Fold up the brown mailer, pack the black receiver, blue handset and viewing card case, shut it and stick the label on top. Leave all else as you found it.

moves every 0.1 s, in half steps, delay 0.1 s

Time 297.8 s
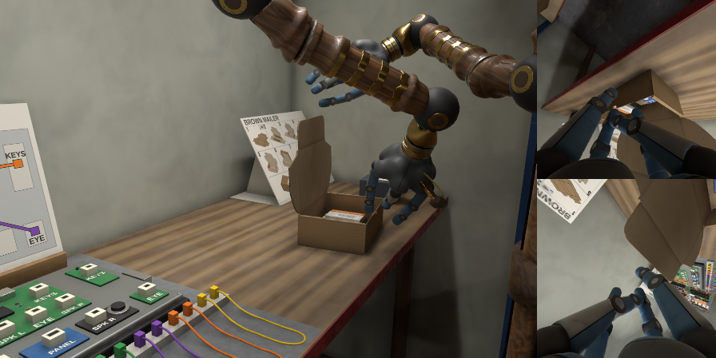C513 R531513549414551503487484402000t500529659i532505689m499537690r468504690e615506449 L564579498485585551457542420000t500471660i532495690m499464690r468497690e486469445

R482518504t500503497m500497500 L501516496
R496520499 L501514496t500499499m500502500
R509522495m500495499
R520520488m500496499
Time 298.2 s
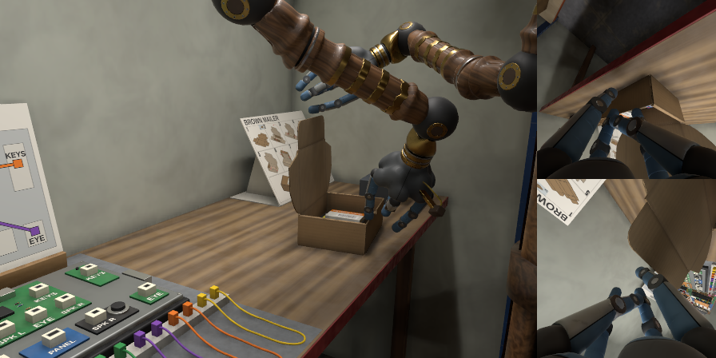C513 R526518551414551503487484402000t500528659i532505689m499538691r468504690e612505450 L564583498486584552458542420000t500471659i532495690m499463690r467496690e487471444

R531514483m500496499 Lt500499499
R543514480i501500500m500496499 Lm500502500
R552516475 Lr502502500
R556522473i506500502
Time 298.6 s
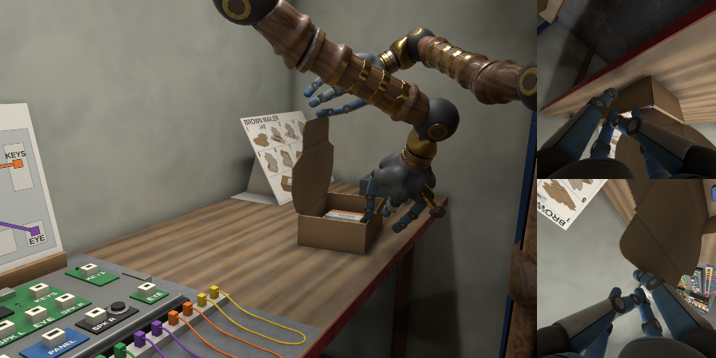C513 R532522548414551504486484402000t500529659i524506687m499537691r468504690e621507447 L564583498485584552457542420000t500471659i532495690m499463690r467495690e487471444

R552530475t500502498i510500503m500497499 Lm500504499
R547544478i513500505 Lr502503499
R544562479i519499507m500498500
R535572481m500499500
